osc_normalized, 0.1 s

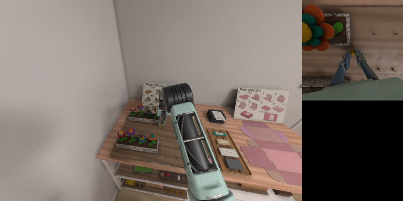R 599 207 55, 0 0 -100, 34 -94 0, 19. Base. Camera 6 156 719, 79 19 -58, 24 -97 0

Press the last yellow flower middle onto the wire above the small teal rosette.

[-0.090, 0.015, 0.101, 0.000, 0.000, 0.000, 0.82, 0.000, 0.000, 0.000]
